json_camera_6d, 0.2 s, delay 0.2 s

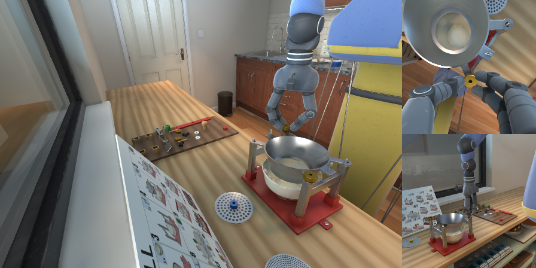R 268 -32 589, 7 87 49, -81 -24 53, 14, tips 0 -20 176, 15 20 177, -15 15 177. Base. Camera 455, -6 -87 -49
{"arm": {"position": [0.268, -0.032, 0.589], "rotation": [-0.577, 0.436, -0.691, -0.814, -0.237, 0.531], "gripper": 0.014, "thumb": [0.000, -0.020, 0.176], "index": [0.015, 0.020, 0.177], "middle": [-0.015, 0.015, 0.177]}, "base": [0.000, 0.000, 0.000]}

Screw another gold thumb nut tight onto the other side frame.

{"arm": {"position": [0.265, -0.031, 0.588], "rotation": [-0.988, 0.128, -0.091, -0.142, -0.481, 0.865], "gripper": 0.000, "thumb": [0.000, -0.009, 0.173], "index": [0.015, 0.012, 0.175], "middle": [-0.015, 0.010, 0.175]}, "base": [0.000, 0.000, 0.000]}
